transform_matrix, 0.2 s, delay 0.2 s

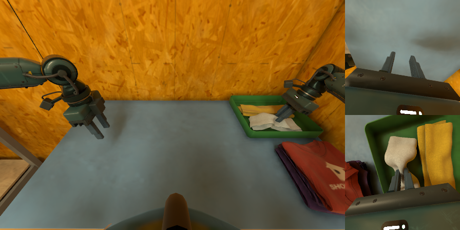R 560 -447 856, 0 36 -93, 100 0 0, 10. L 419 243 914, 1 -14 -99, 100 -1 1, 39. Base. Camera 114 2 1245, 76 2 -65, 2 -100 0
right matrix: -0.002 1.000 -0.003 0.560 0.934 0.003 0.356 -0.447 0.356 -0.003 -0.934 0.856; gripper: 0.010
left matrix: 0.007 1.000 0.006 0.419 0.989 -0.006 -0.145 0.243 -0.145 0.006 -0.989 0.914; gripper: 0.039
base: 0.000 0.000 0.000

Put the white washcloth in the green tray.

right matrix: -0.002 1.000 -0.002 0.559 0.990 0.003 0.143 -0.461 0.143 -0.001 -0.990 0.839; gripper: 0.005
